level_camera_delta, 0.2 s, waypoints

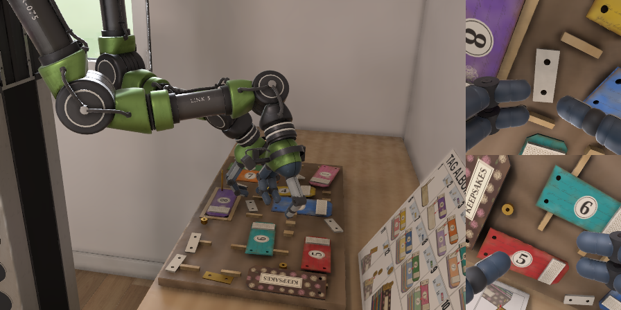R 101 452 837, 0 100 0, -41 0 91, 50, tips 0 -34 131, 12 33 132, -12 33 132. L 53 525 1050, 0 100 -1, 99 0 15, 20, tips 0 19 130, 12 -18 130, -12 -18 130. Base. Camera 583, 0 37 93, 100 -1 0

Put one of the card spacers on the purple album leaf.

Rt500500500i500500500m500500500 L501524496500500499499t500500500i500500500m500500500 B500500500
